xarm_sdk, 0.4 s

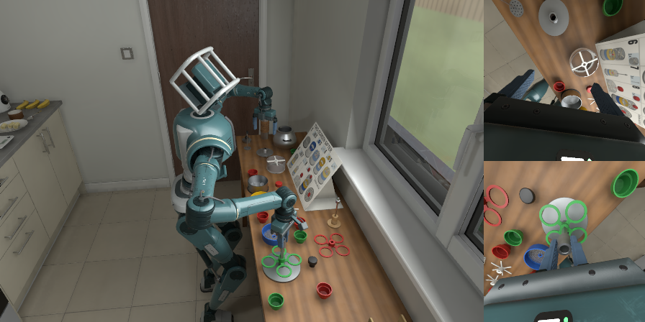R 298 -444 143, 0 1 -100, -65 -76 -1, 24. L 349 303 233, 0 1 -100, 77 -64 -1, 110. Base. Camera 80 -1322 1057, 7 85 -53, 99 -10 -3
right.set_servo_cartesian([298.2, -443.6, 142.8, -179.7, 0.2, -40.4])
right.set_gripper_position(186)
left.set_servo_cartesian([349.0, 302.8, 233.2, -179.7, -0.3, 50.4])
left.set_gripper_position(850)
base.move(0.0, 0.0, 0.0)

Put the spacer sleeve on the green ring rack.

right.set_servo_cartesian([298.2, -443.5, 131.9, -179.7, 0.2, -40.5])
right.set_gripper_position(152)
left.set_servo_cartesian([349.3, 302.8, 233.2, -179.7, -0.3, 50.4])
base.move(0.0, -0.1, 0.0)
